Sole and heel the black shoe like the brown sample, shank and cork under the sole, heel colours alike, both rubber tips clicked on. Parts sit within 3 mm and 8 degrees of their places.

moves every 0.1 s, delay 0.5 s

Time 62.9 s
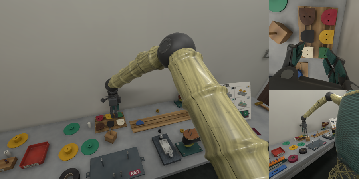C534 R461664418500600499492501600071e531539352

hold
hold
hold
hold
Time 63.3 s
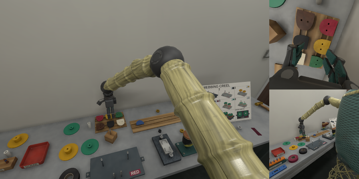C534 R454669421500600499475501597071e528545353

hold
R497501502
R495504505
R493508508500499500500
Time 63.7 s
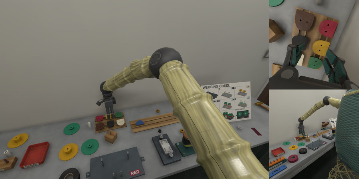C534 R453670421500600500475500597071e528546353

R493511509500498500500
R494514508
R496514506
R497514503
R499512501501499500500
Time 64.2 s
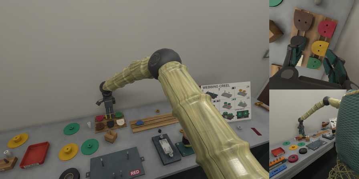C534 R452671422500600500474500597071e526549354

R500508500
R500505500500500500500
hold
hold
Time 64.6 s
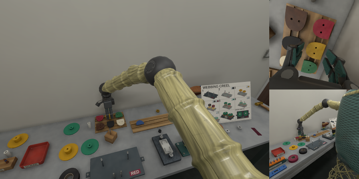C534 R450677426500600499473500596071e523556355

R500500499500500500481
R501500499
hold
hold
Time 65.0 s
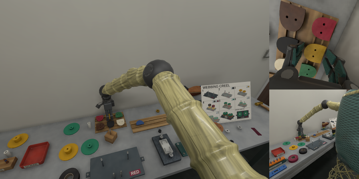C534 R449680426500600500472500596071e522558356

hold
hold
hold
hold
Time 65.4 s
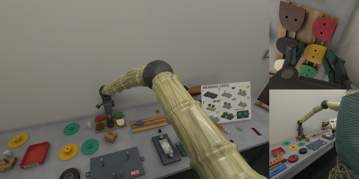C534 R450680426500600500472500596071e523558356

R500499500
R500498500
R500496500500500500490
R499491500
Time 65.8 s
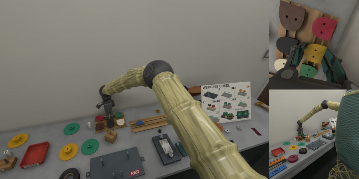C534 R450680426500600500472500596059e523558356

R499487500
R500485500
R500485500
R500488500e503493499
R500493499e503497500
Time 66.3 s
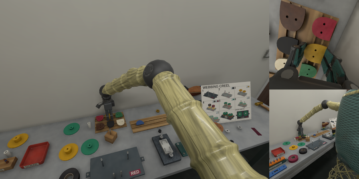C534 R450679426500600500472500596059e523556355

R500497499e502499500
Re501500500
hold
hold
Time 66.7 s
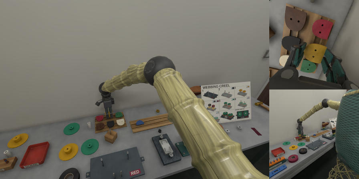C534 R450673426500600500472500596059e524552355

hold
hold
R500501500
hold
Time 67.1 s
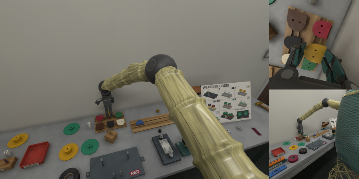C534 R450671426500600500472500596059e524552355

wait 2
R505496497500502500500
R511492495500504500500
R519486491500507500500
R527480488500510500500
R535476484500513500500
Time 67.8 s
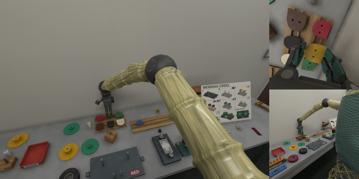C534 R450671426500600500472500596059e524552355

R540475482499514500500
R543476480499516500500
R544479480499517500500e530463486
R547483479499517499500e530465485
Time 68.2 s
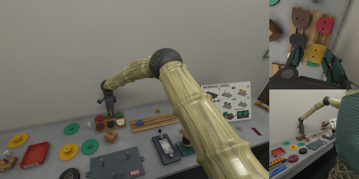C534 R458666422500600500482500598059e530542353

R547486478499517499500
R548487478499517499500
R547487479499517500500
R547488479499518500500
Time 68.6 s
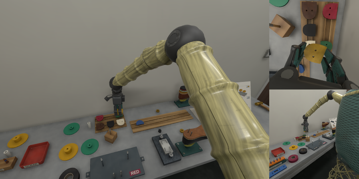C534 R476656414499600501506499600059e543524347

R548488478499518499500
R547487478500517499500
R546487479500517500500
R547487479499517500500
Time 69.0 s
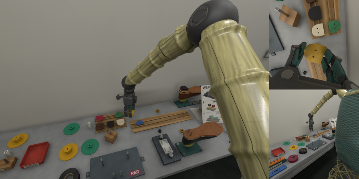C534 R496651404500600500531500595059e554510339

R549488478499518499500e523479477
R548488479499518499500
R546487479500517499500
R546487478500517499500
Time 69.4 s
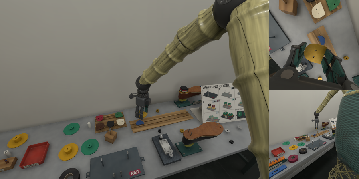C534 R517646395499600501555500584059e563499330

R547488478499517499500
R547489479499517500500
R546491480499517500500
R542494481500515499500
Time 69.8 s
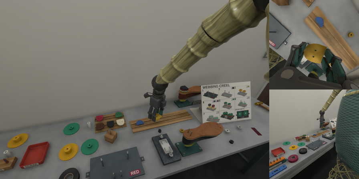C534 R537640386500600500575500566059e573489319

R536496483500513499500
R529499487500511499500
R522502491499508499500
R514503494499505499500
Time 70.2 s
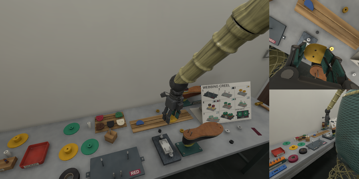C534 R558636376499600500590501544059e582483308

R508501497500503499500
R503500498
hold
R499500500500500500500
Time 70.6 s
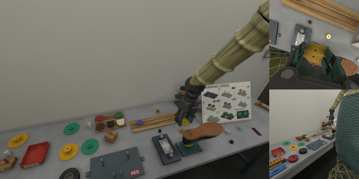C534 R571635370500600500596500529059e586480303

hold
hold
hold
hold
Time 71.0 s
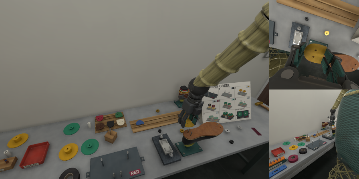C534 R573636369501600500596499526059e586480302

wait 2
R501500497
R502500493
R504501487
R505502483
R505504482
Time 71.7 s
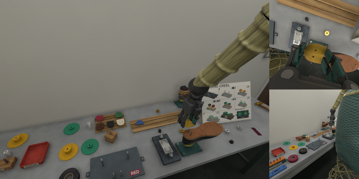C534 R573636369500600500596500526059e586480302

R505506485
R503507490
R501506496
R500505499
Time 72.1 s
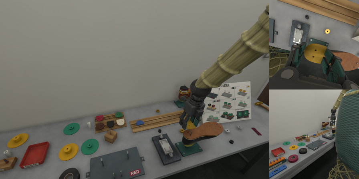C534 R575636364500600500596500526059e586478300

R500503499
hold
hold
R499500500
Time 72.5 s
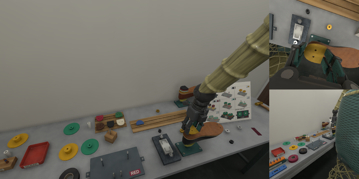C534 R576639360500600500596500526059e587478300

hold
hold
hold
R500501500
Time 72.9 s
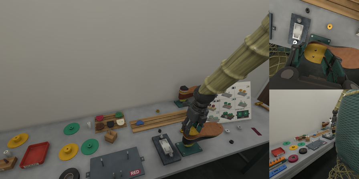C534 R576640360500600500596500526059e586479301

R500504500
R500508500
R500511500
R500512500
R499511499
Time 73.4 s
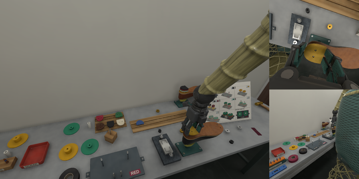C534 R576640360500600500596500526059e586479301

R499509499
R500505500
R500502500
R500500500500500500510
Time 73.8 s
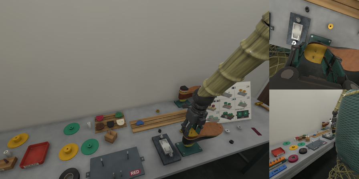C534 R576645360500600500596500526059e586481305

R499500500500500500508
hold
hold
hold
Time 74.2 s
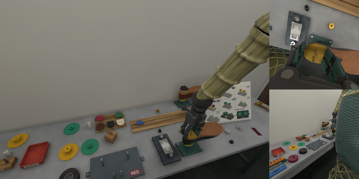C534 R576647360500600500596500526059e585483307

hold
R500496499e507499496
R500491499e508496492
R500484500e505492487
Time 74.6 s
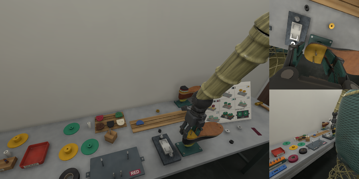C534 R576647360500600500596500526067e585483307

R498479501e503489483
R492477502e499489483
R485478504e493490487
R473484508e484493496
R462492512e477497506
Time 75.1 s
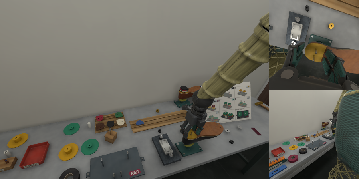C534 R576644360500600500597500526067e587481304

R452499515e470502514
R448504516500499501500e466505518
R447508515e465508520
R447510515e465510521
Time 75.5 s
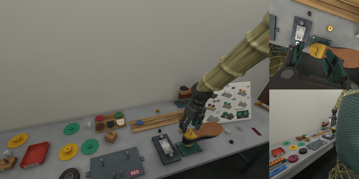C534 R570635362500600500596500526067e584477299

R447511515e465511521
R447511516e465512519
R447511516e465514518
R448511516e465515517
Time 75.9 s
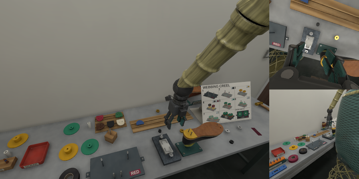C534 R549636368500600500596500527067e569479306

R447511516e465516516
R447512515e465517515
R447511516e465518513
R447511516e466519512
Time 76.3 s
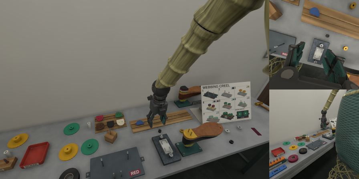C534 R526641375501600500596500527067e553484314

R448511515e467520512
R447511515
R448511516
R448512516
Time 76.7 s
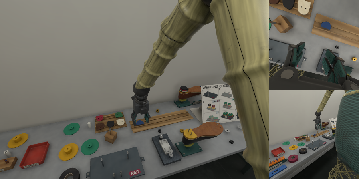C534 R503646382500600500596500527067e537491321

R448514515e480528516
R448515515e493533523
R452517515e499536527
R455520515e498539526
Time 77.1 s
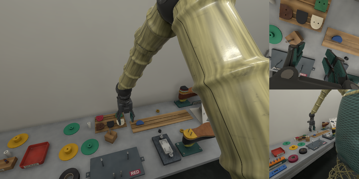C534 R480651388500600499596500527067e522501326

R458522513e496541524
R463522511e498540522
R471518509e500534518
R480514507e497525511
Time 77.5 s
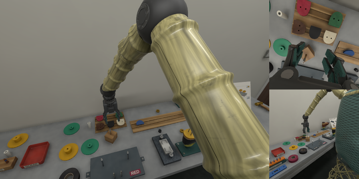C534 R455659396500600499596500527067e515515334

R488509504e497516506
R492505502e500510504
Re502505503
hold
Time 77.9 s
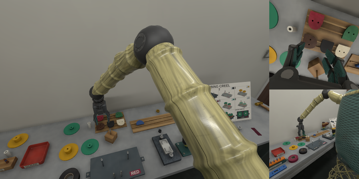C534 R441667400500600499596500527067e514532344

hold
hold
hold
hold
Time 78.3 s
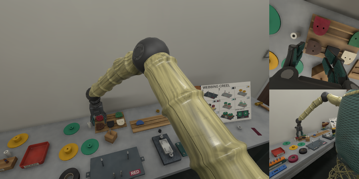C534 R437669401500600500596500527067e513537346

R500504500
R500508499
R500514499500499500500
R500517499
R500518499e502515507
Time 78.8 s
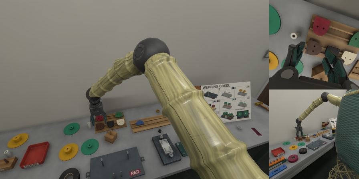C534 R438669401500600500596500527067e513537346

R500516499e508516509
R501511499e506511506
R501507499e502506502
Re500502501
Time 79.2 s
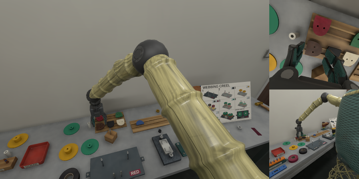C534 R438674401500600500596500528067e512540347

hold
hold
R500500500500500500483
hold
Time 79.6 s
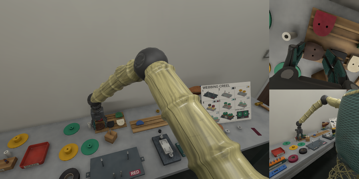C534 R438680401500600500596500528067e514545349

hold
hold
hold
R501498500
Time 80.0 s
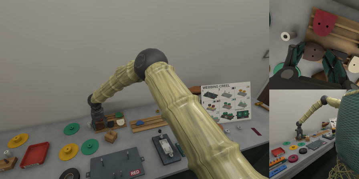C534 R438680401500600500596500528067e514545350

R500496500
R500491500
R500488500
R500485500
R500485499
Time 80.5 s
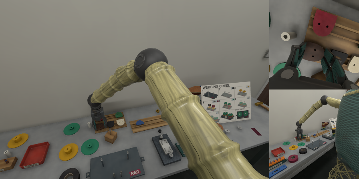C534 R438680401500600500596500528059e514545349

R500488499
R500492500
hold
hold
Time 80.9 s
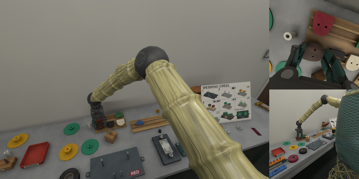C534 R438676401500600500596500528059e515542349

hold
R503497499500498500500
R507494497500495500500
R514488495500491500500e517489501
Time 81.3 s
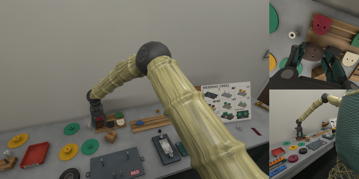C534 R438672401500600500596500528059e516539348

R520484492500488500500e525485501
R525479491500485500500
R529476490500482500500
R530476490499481500500
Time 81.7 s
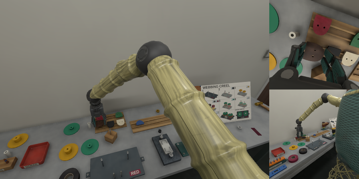C534 R439671401500600500595500530059e517538348

R529477489499481500500
R529480489499481499500
R530483489500481499500e536487497
R530487489500481500500
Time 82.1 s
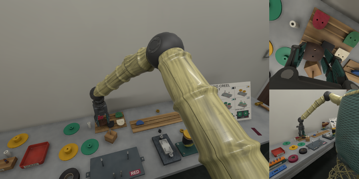C534 R448663397500600501587500548059e529529347

R530491490499481500500
R530493490499481499500
R529494489500482499500
R529494489500482500500e535496496
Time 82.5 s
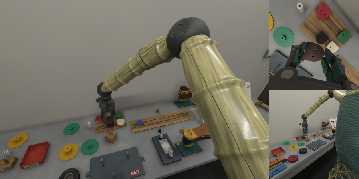C534 R461654392500600500570500572059e545521345

R530494489500481500500e537499497
R530495490499481500500
R530494489499481500500
R529494489500482499500
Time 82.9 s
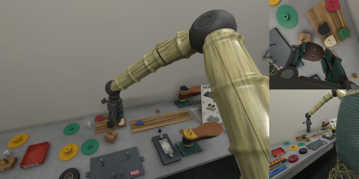C534 R476650387500600500543500590059e559517343

R529494489500482499500
R530494489500481500500e536501491
R530494490500481500500e538503491
R530494489499481500500e536503490
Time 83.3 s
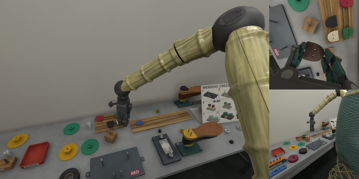C534 R487648383499600500520500598059e575517341

R529494489499482500500e533503489
R529494489500482499500e534502487
R529494489500481499500
R530494489500481500500
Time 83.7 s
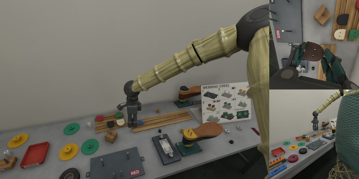C534 R500645378500600500491500600059e591516337

R530494489500481500500
R530494489500481500500e534506483
R529494489499482499500e533507483
R529494490500481499500e532507482
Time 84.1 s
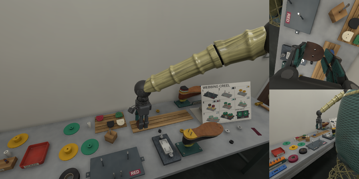C534 R513642374500600500464500593059e605517332

R529494490500481500500
R529494489500482500500
R529494489500481500500
R529494489500481499500e531510477
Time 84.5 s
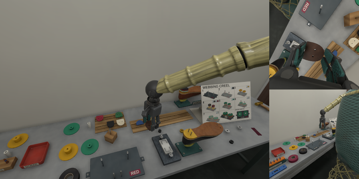C534 R526640369499600500439500579059e620520324

R529494489499482499500
R530495489499481499500
R530495489500481500500
R529496489500481500500
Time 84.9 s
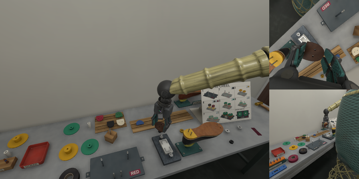C534 R539637365499600500419499558059e634522314

R529497489500481500500e528516474
R529499490500482499500e528518474
R529501490500482499500
R528502490500482499500
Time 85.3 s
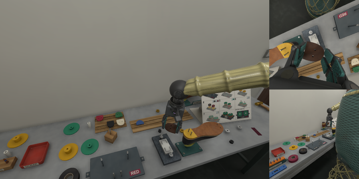C534 R552635360500600500405500533059e648527303

R527502490500482499500
R523503490499484500500
R519503492499488500500
R513502495500492500500
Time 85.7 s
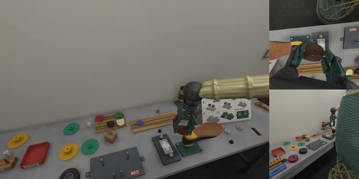C534 R565634355500600500400500505059e660535291

R508500498500495499500
R503500499
hold
R499500500500500500500
